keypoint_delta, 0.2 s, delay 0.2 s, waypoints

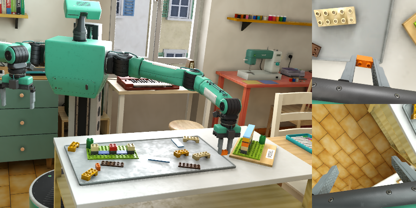R -528 514 1492, 0 100 0, 100 -1 -9, 110. L 363 661 1530, 1 100 -1, 96 -1 28, 31. Base. Camera 1514, 3 29 96, 100 -9 0

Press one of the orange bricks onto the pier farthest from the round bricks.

R501500499498500501498501501 L460482501471499489528499512 B500500500
